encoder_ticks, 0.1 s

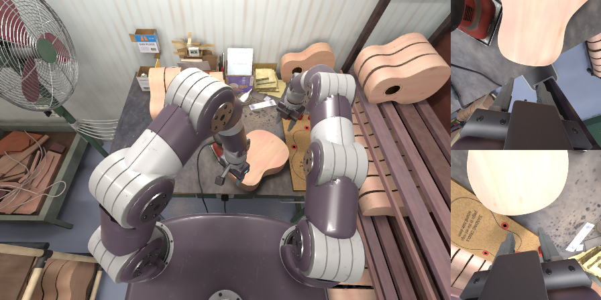R joints 6 61 7 65 0 47 -144, 581 -243 938, 0 0 -100, 67 74 0, 50. L joints -38 30 30 104 -1 17 -3, 333 -22 935, 0 0 -100, -67 -75 0, 50. Torso joints 796. Base. Camera 11 0 1657, 52 1 -86, 2 -100 0
2114,2746,2125,2788,2048,2577,411,50,1616,2386,2385,3232,2040,2238,2013,50,796,0,0,2048

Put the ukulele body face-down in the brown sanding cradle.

2114,2748,2125,2787,2048,2577,411,50,1616,2385,2386,3233,2040,2237,2013,50,796,0,0,2048
